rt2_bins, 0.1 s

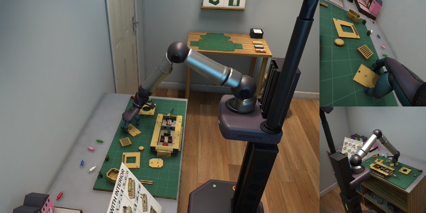R 621 -9 29, 0 0 -100, 68 74 0, 52, tips 15 13 124, 23 79 125, 6 80 125, -10 40 61, -21 40 54. Base. Camera 291 1113 1010, 12 -81 -58, -99 -15 0

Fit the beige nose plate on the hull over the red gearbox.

0 128 128 131 128 128 128 156 128 128 128 128 128 128 128 128 128 128 128 128 128 128 128 128 128 128
